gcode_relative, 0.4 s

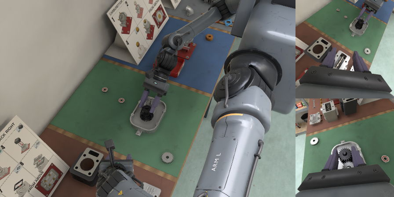R 362 42 85, 8 74 -67, 99 -11 0, 41. L 326 338 182, 30 -64 -70, -90 -43 0, 52. Base. Camera 69 711 1068, 25 -57 -78, -91 -42 1

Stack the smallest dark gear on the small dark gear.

T1 G91 G1 X-0.4 Y0.1 Z-3.7 A0.0 B0.0 C0.0 S56.2
